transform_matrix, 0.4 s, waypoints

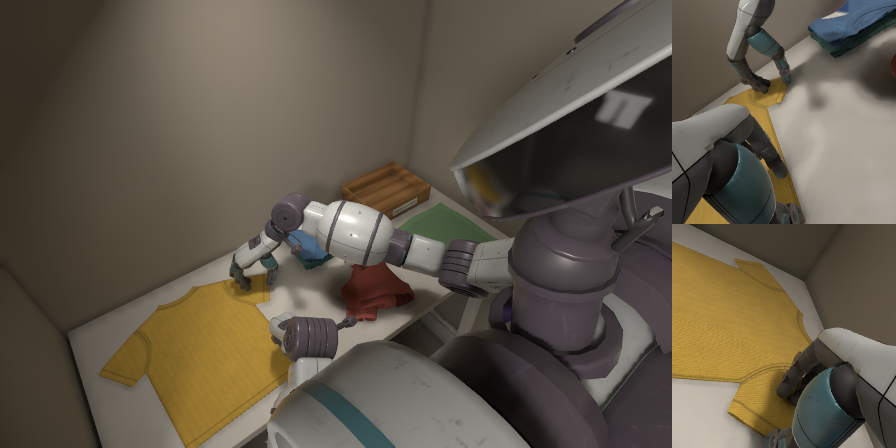R 723 -8 801, 0 0 -100, 47 88 0, 40, tips 21 28 154, 30 88 154, 6 88 154. L 479 37 801, 0 1 -100, -100 -2 0, 20, tips 22 -30 153, 23 -86 154, 9 -54 93. Base. Camera 1 269 1701, 58 -45 -68, -62 -78 -2
right matrix: -0.883 0.469 0.005 0.723 0.469 0.883 -0.001 -0.008 -0.004 0.002 -1.000 0.801; gripper: 0.040; thumb: 0.021 0.028 0.154; index: 0.030 0.088 0.154; middle: 0.006 0.088 0.154
left matrix: 0.024 -1.000 -0.004 0.479 -1.000 -0.024 0.006 0.037 -0.006 0.004 -1.000 0.801; gripper: 0.020; thumb: 0.022 -0.030 0.153; index: 0.023 -0.086 0.154; middle: 0.009 -0.054 0.093
base: 0.000 0.000 0.000

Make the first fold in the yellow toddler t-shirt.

right matrix: -0.883 0.469 0.004 0.723 0.469 0.883 -0.001 -0.008 -0.004 0.001 -1.000 0.800; gripper: 0.029; thumb: 0.021 0.034 0.154; index: 0.030 0.084 0.154; middle: 0.006 0.083 0.154
left matrix: 0.024 -1.000 -0.006 0.478 -1.000 -0.024 0.006 0.037 -0.006 0.006 -1.000 0.800; gripper: 0.013; thumb: 0.022 -0.035 0.153; index: 0.023 -0.083 0.154
